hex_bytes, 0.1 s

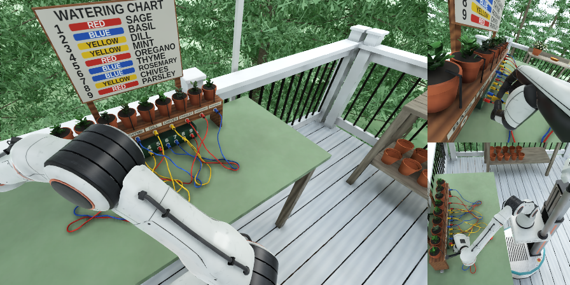R -432 593 503, -4 91 42, 82 -21 53, 0, tips 26 52 154, 26 79 157, 9 64 89, -15 61 79, -32 59 72. Base. Head -33 44. Camera 721, 0 69 72, 100 0 0

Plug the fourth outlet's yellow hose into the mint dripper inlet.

832803815800800800FFF800800800800800800800800800800800800800800800800800800800800
